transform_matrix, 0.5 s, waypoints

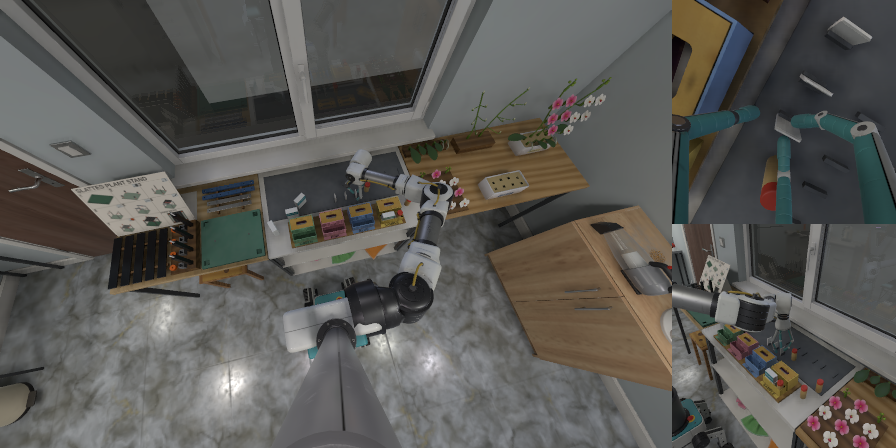R 614 -264 814, 0 0 -100, 100 1 0, 33, tips 0 -38 199, 14 8 199, -14 8 199. Base. Camera 38 -21 1930, 35 -8 -93, -22 -97 0
matrix: -0.007 1.000 -0.002 0.614 1.000 0.007 -0.002 -0.264 -0.002 -0.002 -1.000 0.814; gripper: 0.033; thumb: 0.000 -0.038 0.199; index: 0.014 0.008 0.199; middle: -0.014 0.008 0.199
base: 0.000 0.000 0.000

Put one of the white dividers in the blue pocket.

matrix: -0.007 1.000 0.000 0.614 1.000 0.007 0.005 -0.264 0.005 0.000 -1.000 0.814; gripper: 0.007; index: 0.002 0.001 0.197; middle: -0.001 0.001 0.198
base: 0.000 0.001 0.000
